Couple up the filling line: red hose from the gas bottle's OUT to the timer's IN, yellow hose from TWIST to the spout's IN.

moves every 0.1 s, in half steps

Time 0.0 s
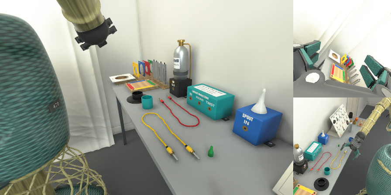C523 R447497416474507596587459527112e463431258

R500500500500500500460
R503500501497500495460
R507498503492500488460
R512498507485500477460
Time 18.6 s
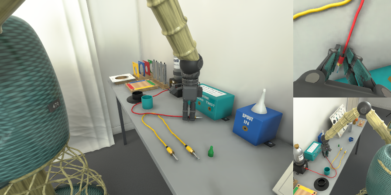C523 R539586394500600500525500597013e477438345

hold
hold
hold
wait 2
R495490496500494500500
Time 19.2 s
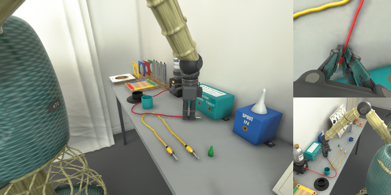C523 R539586394500600500525500597013e477438345

R488470493502488499500
R480440492504482495500
R476420497505472489500
R477426523510462482500
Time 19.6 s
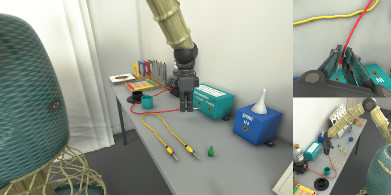C523 R535573394506600504508496600013e471429339

R479446552511454473500
R482472574512452468500e463472513
R478490579512450471500
R464496550503450491500
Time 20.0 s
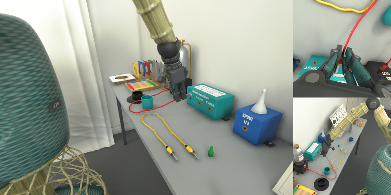C523 R530567408522596516470491595013e463422340

R452500518493454514500
R476522511488474529500
R508546523487496535500
R522552529490508528500
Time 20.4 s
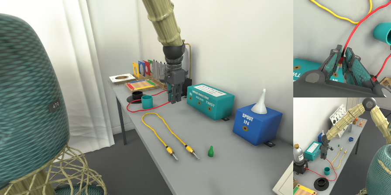C523 R527573412500599510458491590013e476432333

R517536522495508518500
R507514507
R503504501499502503500
R502500499500502500500
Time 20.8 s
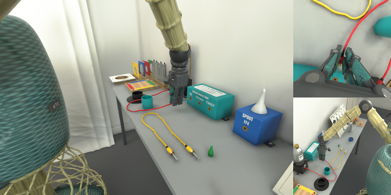C523 R529576414495599509462490592013e482439335

R500500500
R500498500
R501498502
R510498508
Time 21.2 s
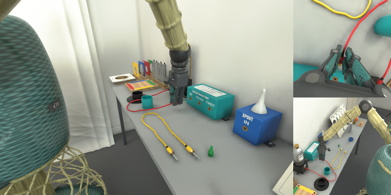C523 R529576414495599509462490592013e481439335

R519498514500502500500
R524498515
R522498512
R519498511
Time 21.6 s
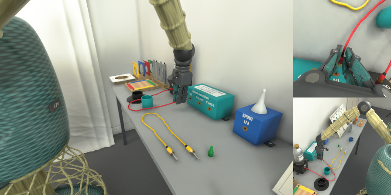C523 R534576417495599509463490592013e483441336

R518500510
R521500510
R524500511
R525498510501502497500
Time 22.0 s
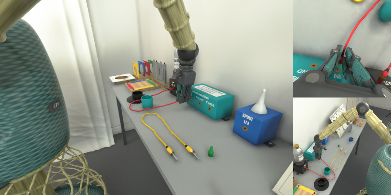C523 R538576419495599509463490592013e485445338

R527498511
R528498510e512516499
R528498510e512516497
R519498507e504506499
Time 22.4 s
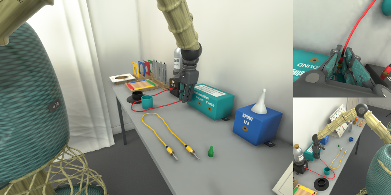C523 R542576421495599509463490593013e487448338

R503498501e497496499
R497496499e494492499
R493496497e494490499
Re494492499
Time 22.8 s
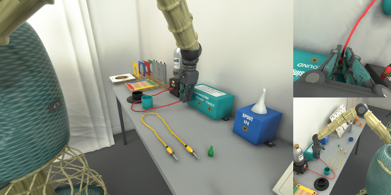C523 R542576421496599509463490593013e487447338

R493496497
hold
hold
R493496497500500500515
hold
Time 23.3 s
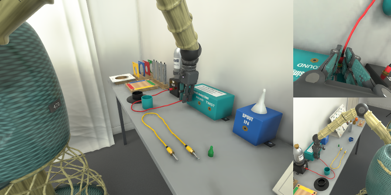C523 R541576421496599509463490593018e486447338

hold
hold
R499492498
R497476495
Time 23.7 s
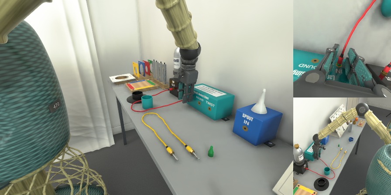C523 R541575420496599509463490593028e486446338

R491454487500502500500
R486436478499506498500
R481432460499518496516
R476440439502534492500
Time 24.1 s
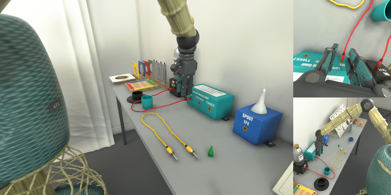C523 R538562413500600510473491596041e479436334

R476458420504546488500
R473478412506552487500
R475492411507556486500
R477500410508558487500e429444501
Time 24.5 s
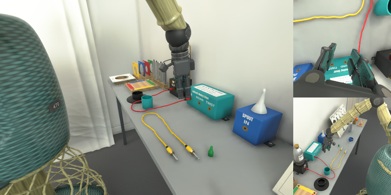C523 R532558395515598512511486598044e461419331

R475504408511558491500e437454503
R476510406512556492500e443462509
R473516405511556495500e453472509
R473522405511558498500e466480506
